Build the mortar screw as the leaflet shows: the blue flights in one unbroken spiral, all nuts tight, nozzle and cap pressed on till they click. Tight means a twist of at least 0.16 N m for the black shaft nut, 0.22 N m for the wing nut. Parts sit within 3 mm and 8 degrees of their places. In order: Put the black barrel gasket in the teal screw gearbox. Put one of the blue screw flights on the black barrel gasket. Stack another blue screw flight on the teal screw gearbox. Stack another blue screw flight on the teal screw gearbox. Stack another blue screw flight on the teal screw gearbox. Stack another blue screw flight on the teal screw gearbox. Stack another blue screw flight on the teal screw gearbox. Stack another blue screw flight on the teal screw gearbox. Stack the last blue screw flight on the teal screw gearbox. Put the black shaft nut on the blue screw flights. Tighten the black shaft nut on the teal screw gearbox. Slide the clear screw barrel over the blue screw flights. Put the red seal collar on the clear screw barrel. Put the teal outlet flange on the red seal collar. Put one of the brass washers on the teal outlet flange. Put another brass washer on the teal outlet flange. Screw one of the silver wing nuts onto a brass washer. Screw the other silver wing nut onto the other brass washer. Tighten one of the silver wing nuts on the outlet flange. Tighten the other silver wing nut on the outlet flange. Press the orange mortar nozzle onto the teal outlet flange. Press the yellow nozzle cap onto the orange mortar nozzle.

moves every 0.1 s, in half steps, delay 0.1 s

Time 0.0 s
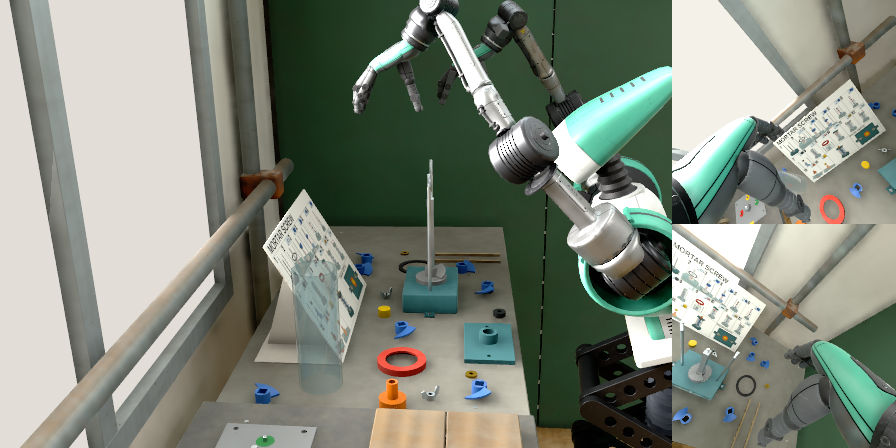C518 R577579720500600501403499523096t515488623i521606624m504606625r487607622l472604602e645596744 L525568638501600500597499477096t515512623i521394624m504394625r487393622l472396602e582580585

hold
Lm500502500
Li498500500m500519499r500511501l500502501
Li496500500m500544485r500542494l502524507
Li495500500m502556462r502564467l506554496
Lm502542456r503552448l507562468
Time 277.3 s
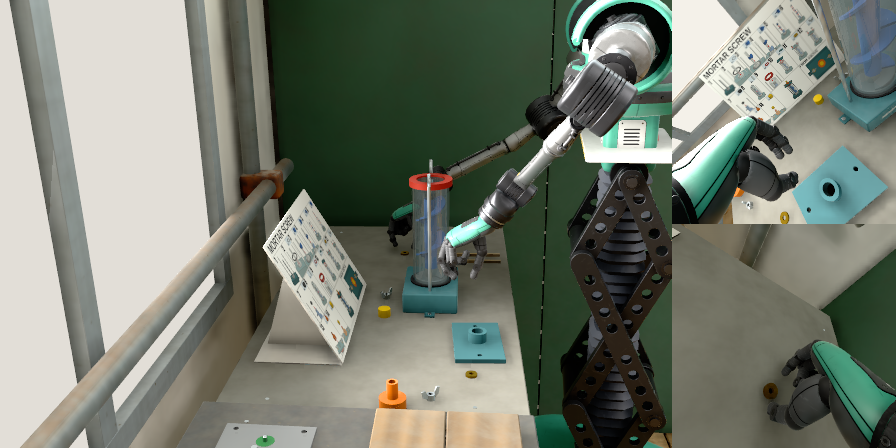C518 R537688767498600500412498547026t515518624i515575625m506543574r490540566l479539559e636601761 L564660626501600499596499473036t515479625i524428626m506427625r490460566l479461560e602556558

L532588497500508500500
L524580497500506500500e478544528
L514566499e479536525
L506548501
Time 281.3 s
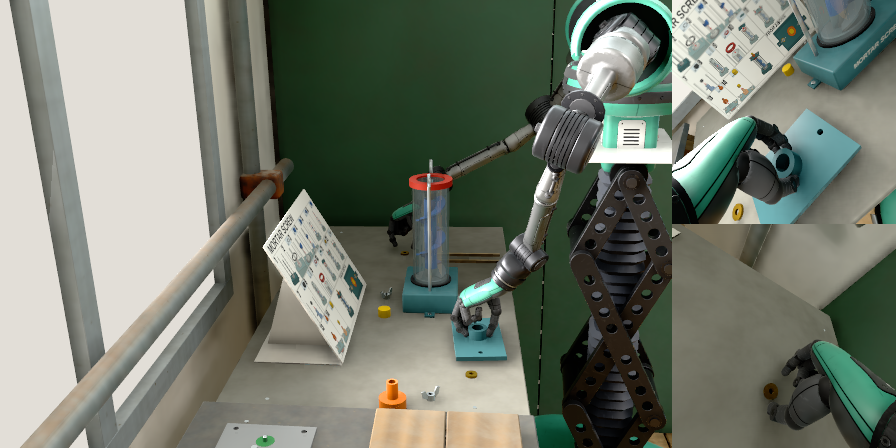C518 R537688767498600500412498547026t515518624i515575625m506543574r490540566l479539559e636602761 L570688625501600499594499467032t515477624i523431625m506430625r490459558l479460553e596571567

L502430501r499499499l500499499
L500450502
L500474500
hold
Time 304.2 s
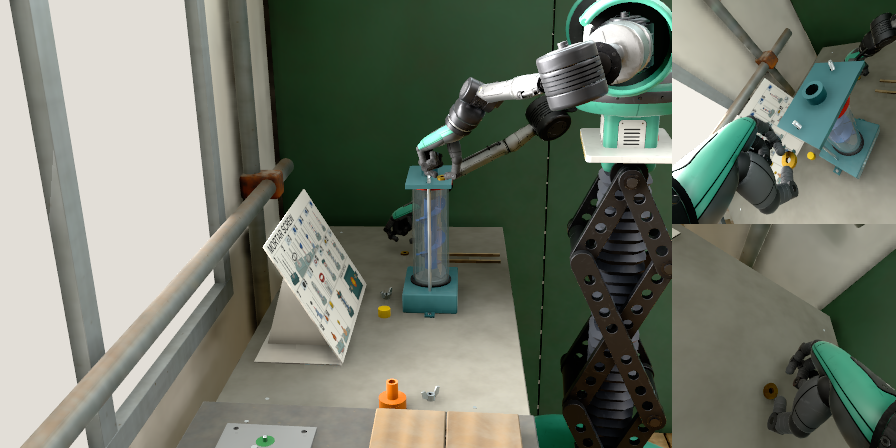C518 R537688767498600500412498547020t517523606i517572607m506543574r490540566l479539560e636601761 L553613658501600499575498434008t518470607i518438608m506455563r490458556l478458551e593544562

L465484553502522500500
L474506529502510500500
L488518509
L496512501
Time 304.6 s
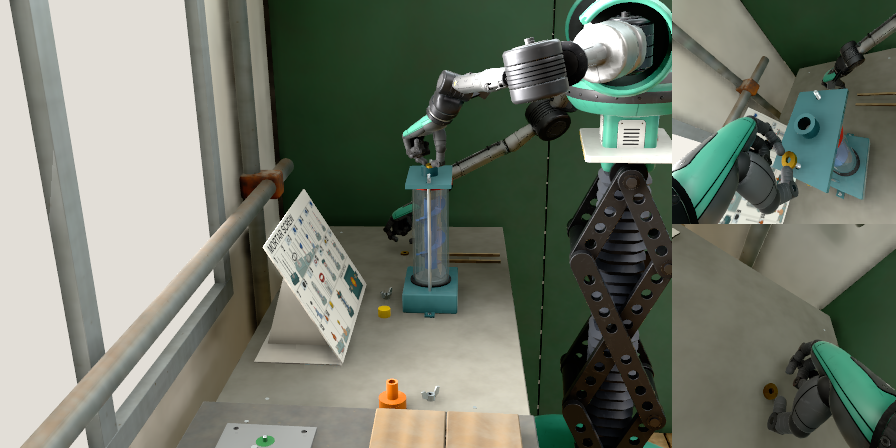C518 R537688767498600500412498547020t517523606i517572607m506543574r490540566l479539560e636602761 L548610671502600499561498421008t518470607i518438608m506455563r490458556l478458551e583544571

hold
hold
hold
L500502500
L500504498
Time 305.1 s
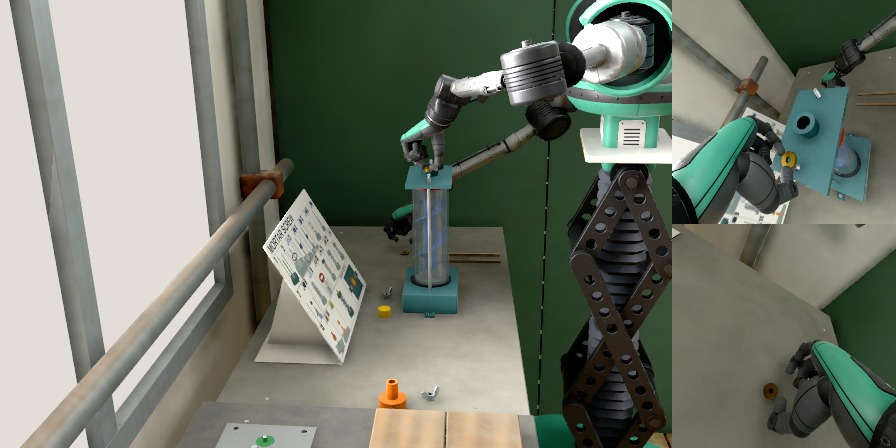C518 R537688767498600500412498547020t517523606i517572607m506543574r490540566l479539560e636602761 L547612671502600500561499421008t518470607i518438608m506455563r490458556l478458551e582545572

L497506495
L495506495
L497506497500500502500
L500508498
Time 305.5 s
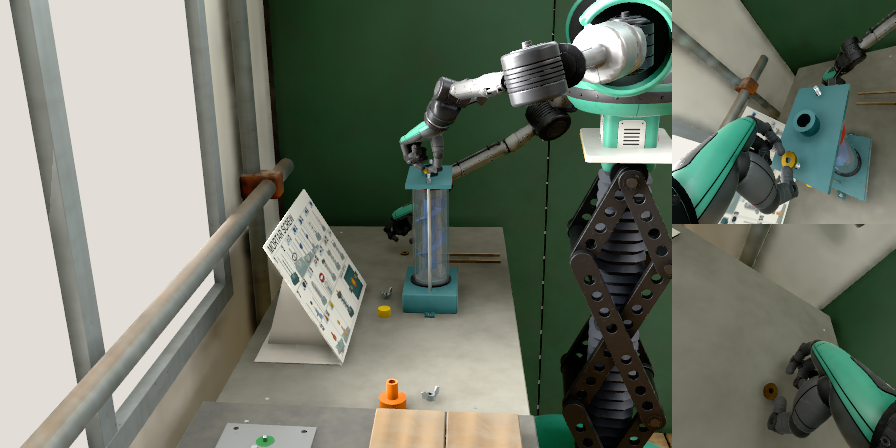C518 R537688767498600500412498547020t517523606i517572607m506543574r490540566l479539560e636602761 L546613670502600500561499421008t518470607i518438608m506455563r490458556l478458551e582545571

L500510500
L500510500t499497498
L500498500
hold
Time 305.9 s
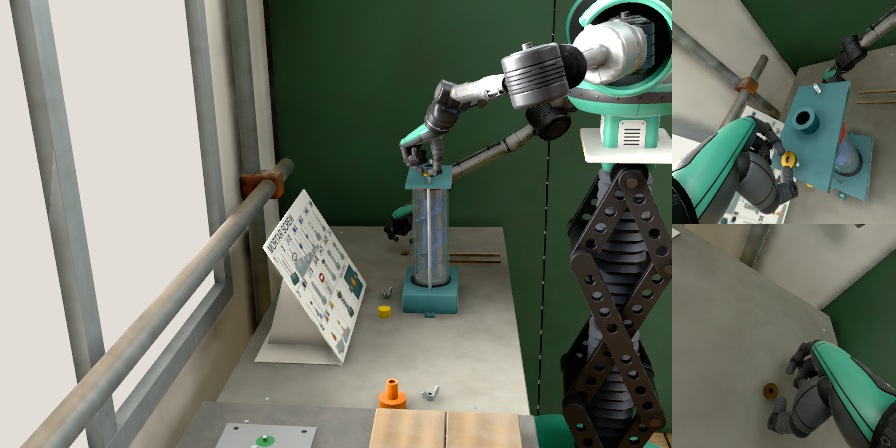C518 R537688767498600500412498547020t517523606i517572607m506543574r490540566l479539560e636601761 L546615670501600500561499421008t518470607i518438608m506455563r490458556l478458551e583546571

hold
hold
hold
hold
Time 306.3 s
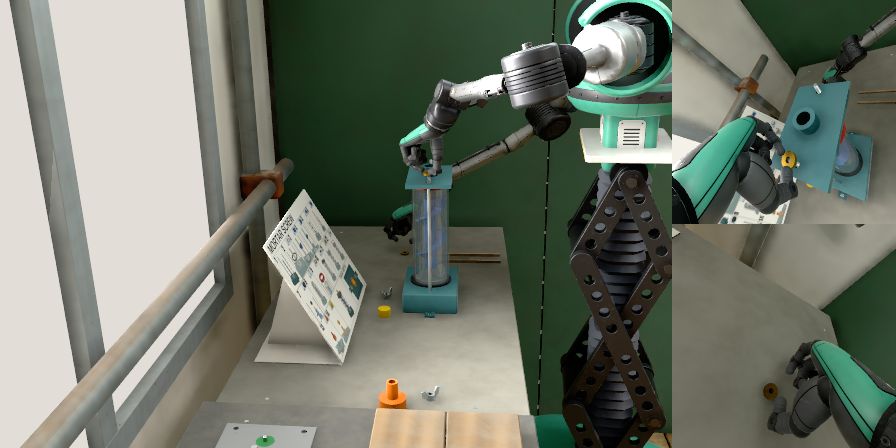C518 R537688767498600500412498547020t517523606i517572607m506543574r490540566l479539560e636602761 L546614670501600500561499421008t518470607i518438608m506455563r490458556l478458551e583546571

hold
L500498500
L500496500498502499500
hold
L500498500500500500500
L500502500
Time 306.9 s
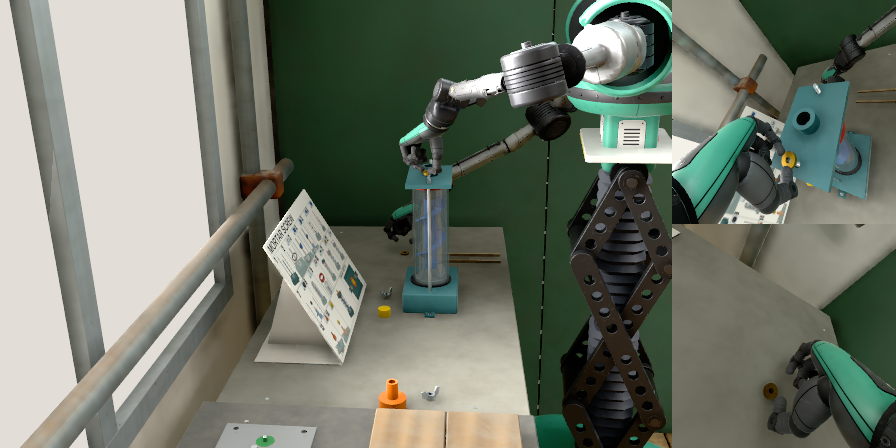C518 R537688767498600500412498547020t517523606i517572607m506543574r490540566l479539560e636602761 L546614670501600499560498420008t518470607i518438608m506455563r490458556l478458551e582545572

L500508500
L500510500
L500500500
hold
